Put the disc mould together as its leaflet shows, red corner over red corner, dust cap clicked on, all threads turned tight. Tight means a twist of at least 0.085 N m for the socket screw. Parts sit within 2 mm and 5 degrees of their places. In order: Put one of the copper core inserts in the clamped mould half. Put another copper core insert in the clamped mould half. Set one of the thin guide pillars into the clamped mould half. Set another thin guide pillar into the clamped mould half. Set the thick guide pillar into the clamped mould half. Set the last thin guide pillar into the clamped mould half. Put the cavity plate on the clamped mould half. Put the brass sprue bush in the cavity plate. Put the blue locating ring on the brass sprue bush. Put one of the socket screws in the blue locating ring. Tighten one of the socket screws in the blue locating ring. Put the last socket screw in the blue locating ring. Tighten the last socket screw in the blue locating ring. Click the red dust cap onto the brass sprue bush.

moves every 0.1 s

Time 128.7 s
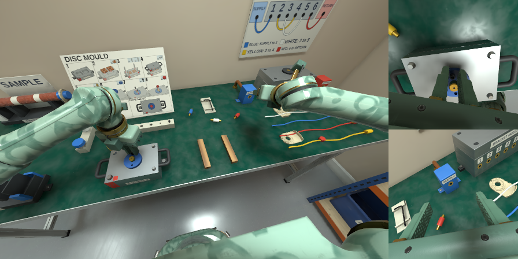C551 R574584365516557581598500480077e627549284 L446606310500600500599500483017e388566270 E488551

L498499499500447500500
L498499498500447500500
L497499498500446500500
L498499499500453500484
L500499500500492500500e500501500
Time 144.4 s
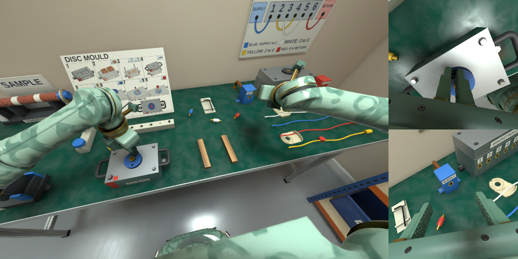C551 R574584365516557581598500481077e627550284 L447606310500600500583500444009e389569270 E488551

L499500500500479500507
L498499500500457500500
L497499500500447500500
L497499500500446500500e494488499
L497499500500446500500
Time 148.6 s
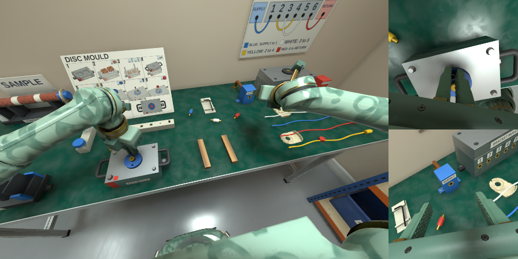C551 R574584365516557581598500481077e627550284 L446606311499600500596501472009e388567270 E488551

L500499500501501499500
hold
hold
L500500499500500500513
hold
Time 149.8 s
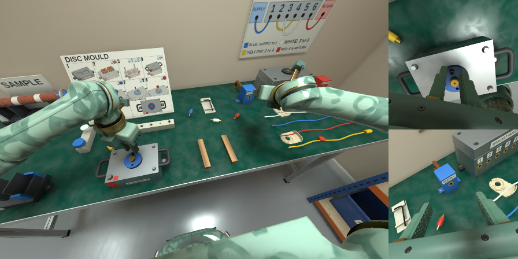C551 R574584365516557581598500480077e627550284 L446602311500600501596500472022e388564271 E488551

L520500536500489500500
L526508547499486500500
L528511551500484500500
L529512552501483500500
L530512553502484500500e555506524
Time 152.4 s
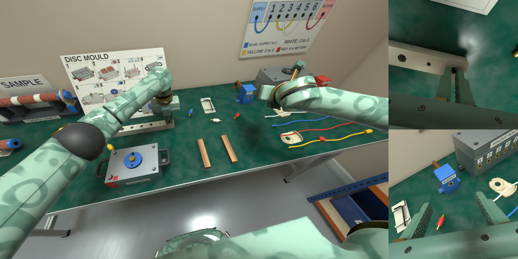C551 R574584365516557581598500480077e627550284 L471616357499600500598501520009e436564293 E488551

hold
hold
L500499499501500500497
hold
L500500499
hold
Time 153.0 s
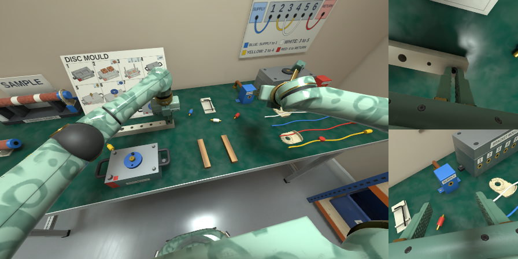C551 R574584365516557581598500481077e627550284 L471616357499600501598501520009e435564293 E488551

L501495500
L500486500
L500474499
L500463498
L496460489499496500500
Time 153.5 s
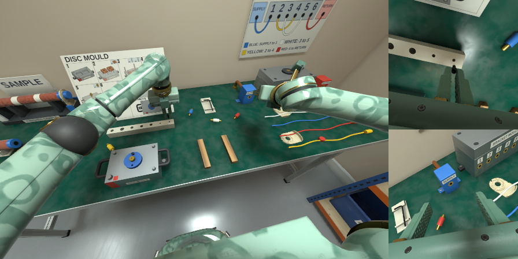C551 R574584365516557581598500481077e627550284 L472604356499600501598501521009e434560294 E488551

L488467471499489499500
L482479455500484500500
L478491445499482500500
L478498441498481500500
L478500441498481500500
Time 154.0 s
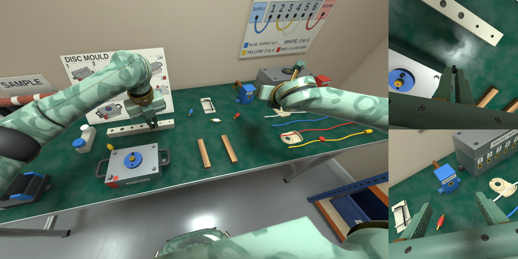C551 R574584365516557581598500481077e627550284 L461596330499600502587500550009e407557287 E488551

L477500441498480500500
L477500441498480500500
L480502445497482500500
L482503452498484500500
L487507464498488500500
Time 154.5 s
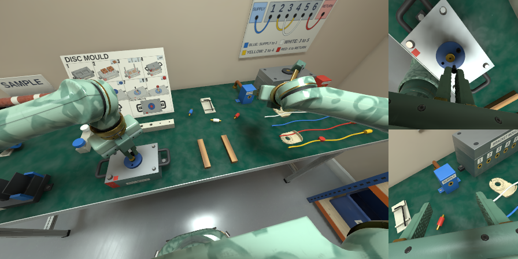C551 R574584365516557581598500481077e627550284 L451597303499600501568500574009e386552273 E488551

L493512479498494500500
L497512491
L499506497499499501500
hold
hold
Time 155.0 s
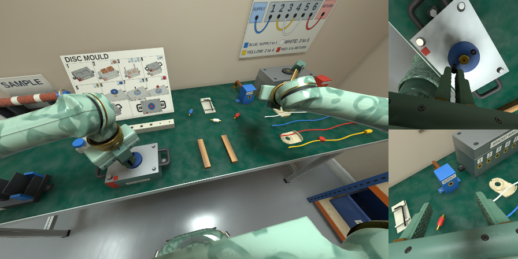C551 R574584365516557581598500481077e627550284 L449601298498600500563501578009e383554270 E488551

L500500500
L500502500500500499500
L501504500
L501504500
L500503500
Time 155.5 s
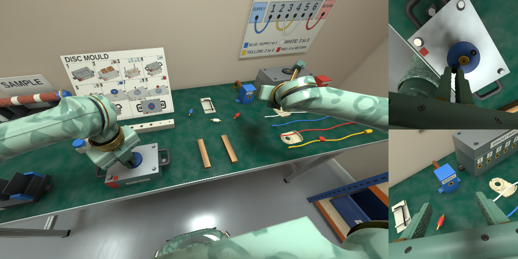C551 R574584365516557581598500481077e627550284 L449603298499600500563501578009e383555269 E488551

L500503499
L500503499
L500504499
L499505499
L499505499
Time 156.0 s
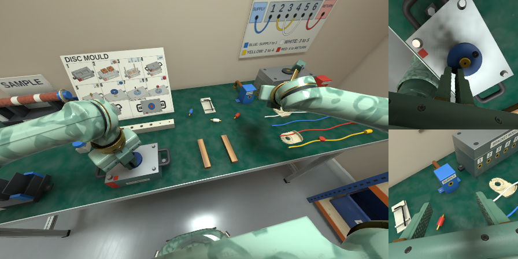C551 R574584365516557581598500481077e627550284 L449605298499600500563501578009e383557269 E488551

L500504500
L500503500
L500499500
hold
hold
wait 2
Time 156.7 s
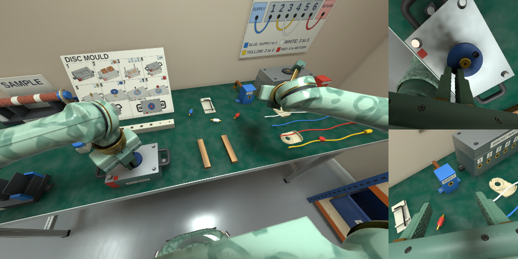C551 R574584365516557581598500481077e627550284 L449606298499600500563501578009e383557269 E488551

hold
L498500499500520500500
L497500498500541499500
L497500498500548499500
L497500498500549500500
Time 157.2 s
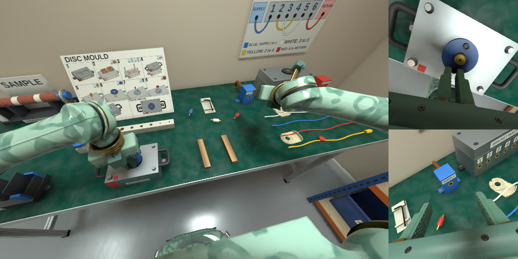C551 R574584365516557581598500481077e627550284 L448606297500600500595500530009e383560267 E488551

L497500499500550500500e502515495
L496500499500549500500
L496500500501550500500
L497500500500547500500
L498500500500529500500
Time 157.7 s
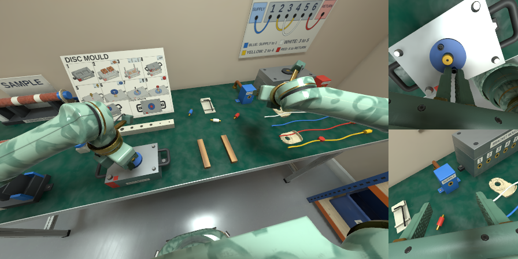C551 R574585365516557580598500481077e627550284 L447606298500600500584500445009e384567265 E488551

L499500499500506500507
L500499499500478500500e499497502
L501499499500456501500
L503499499500447501500
L503499499500446500500
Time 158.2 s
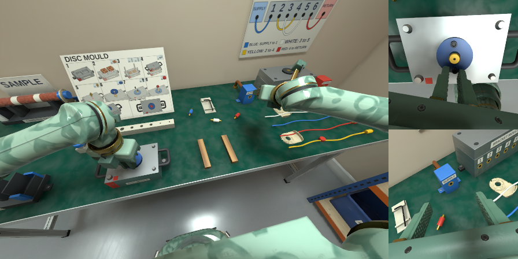C551 R574584365516557581598500481077e627549284 L448605297499600500600501493016e384563266 E488551

L503499499500446500500
L503499501500446500500e500489504
L503499502500446500500
L502500501500454500485
L500500500500492500500
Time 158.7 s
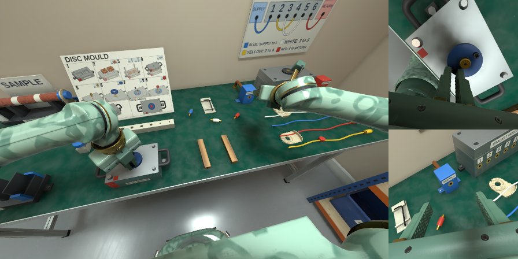C551 R574584365516557581598500480077e627550284 L449606298499600500560500580009e383557269 E488551

L498500498500532500500
L497500497500551500500
L497500498500555500500e501516495
L497500498500555500500
L497500499500554500500
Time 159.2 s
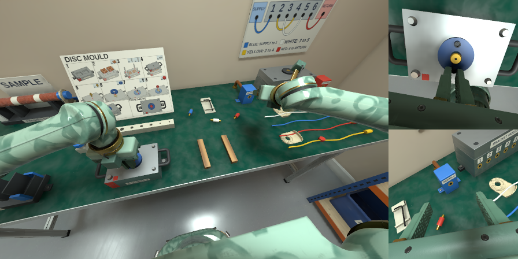C551 R574584365516557581598500481077e627550284 L448605297500600500600500497009e383562266 E488551

L496500499500555500500e503516495
L497500500500550500500e503516495
L498500499500530500500
L499500499500507500510
L500500498499479500507
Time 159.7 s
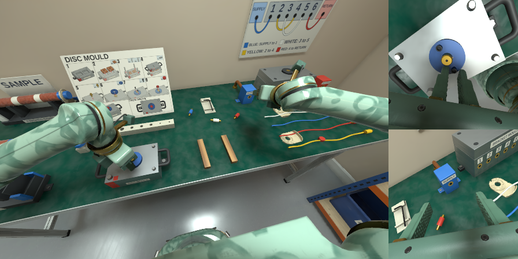C551 R574584365516557581598500481077e627550284 L447606298500600500583500444017e384568265 E488551

L501500498499457500500
L503499499500447500500
L503499500500446500500e498488504
L502499501500447500500
L502499501500446500500
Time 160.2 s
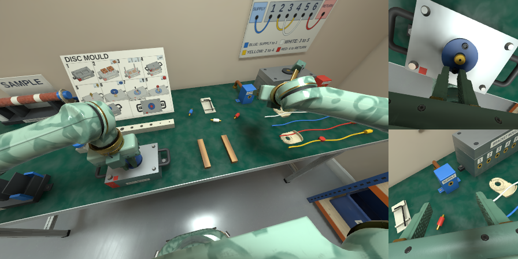C551 R574584365516557581598500481077e627550284 L448606297500600500594500533016e383561267 E488551

L503499501500445500500
L502499501500453500484
L500499500500492500500
L499500498500532500500e501511497
L498500497500551500500
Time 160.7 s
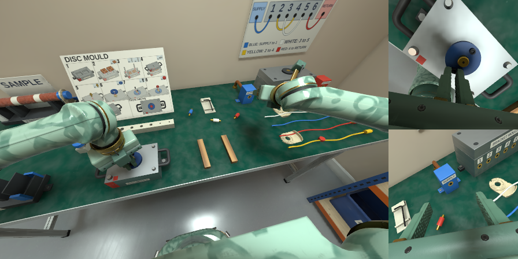C551 R574584365516557581598500481077e627550284 L449606298500600500577500564009e383558268 E488551

L497500498500554500500
L497500498500554500500
L496500498500555500500e502516495
L496500499500554500500e503517495
L497500499500550500500e504514496
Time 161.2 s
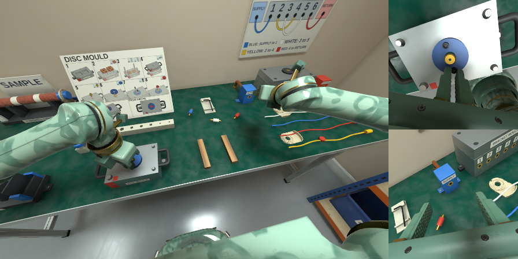C551 R574584365516557580598500481077e627550284 L447605297500600500595500468009e384566265 E488551

L497500499500531500500
L498500499500508500510
L500500498500480501508
L501500498500457501500
L503499499500448500500
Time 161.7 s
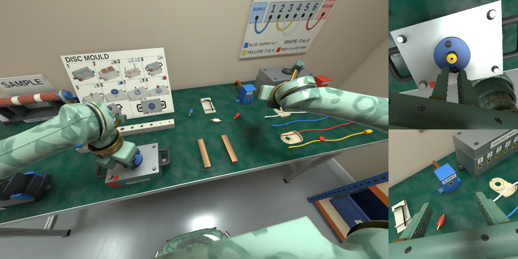C551 R574585365516557581598500480077e627550284 L447606297500600500598500482017e384565266 E488551

L503499500500446500500e498488504
L503499500500445500500
L503499500499446500500
L502499501500446500500
L502499502500451500500
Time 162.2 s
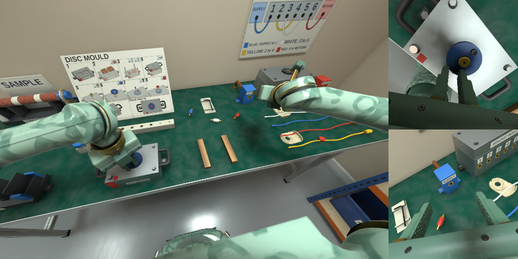C551 R574585365516557581598500480077e627550284 L449606298499600500566500575017e383557268 E488551

L501499501500469500500
L500500500500489500500
hold
hold
L499499499500523500484e500509498
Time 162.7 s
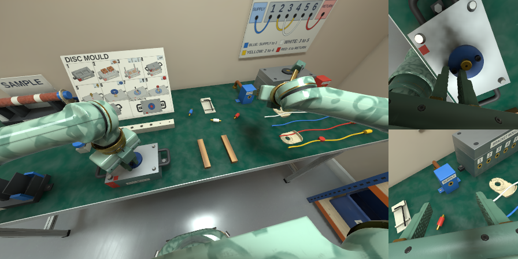C551 R574585365516557581598500481077e627550284 L449606298499600500551500586017e383555269 E488551

L499499498500546500500
L498500497500553500500
L498500497500553500500
L497500497500554500500e501516494
L497500498499554500500
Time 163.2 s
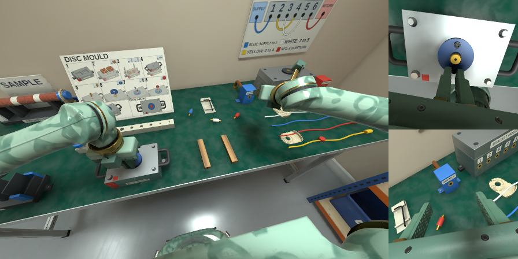C551 R574584365516557580598500481077e627550284 L448605297500600500600500498009e383562266 E488551

L497500498499554500500
L497500499500551500500
L497500499500531500500
L498500498500507500510
L499500498499479500507
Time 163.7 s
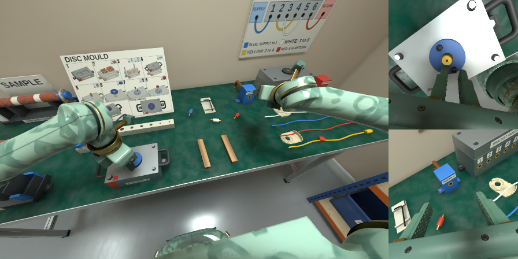C551 R574584365516557581598500481077e627550284 L447606297500600500583500444019e384567265 E488551

L501500498499457500500e498490503
L503499500500448501500
L504499500500445501500
L503499500500445500500
L502500500500446500500e499490503
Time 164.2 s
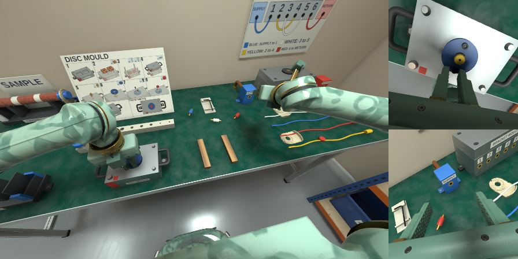C551 R574584365516557581598500480077e627550284 L448606297500600500590500544016e383560267 E488551

L502499501500446500500
L502499501500455500484
L500499500500492500500
L499500498500532500500
L498500498500550500500
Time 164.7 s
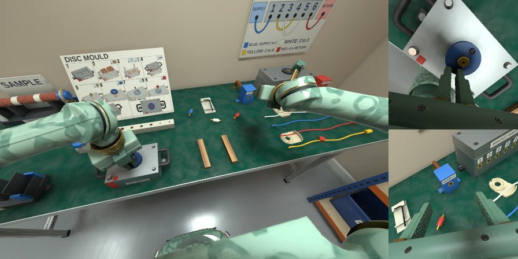C551 R574584365516557581598500481077e627550284 L449606298500600500583500556009e383557268 E488551

L497500498500555500500e501516495
L497500498500554500500
L496500499500554500500
L496500499500554500500
L497500499500551500500e503515495
